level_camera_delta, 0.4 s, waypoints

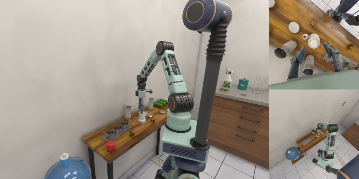R 62 558 1194, 0 100 0, 10 0 -100, 77. Base. Camera 684, 0 30 95, 100 -1 0

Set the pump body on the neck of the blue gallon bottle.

R511548500500499500500 B500500500
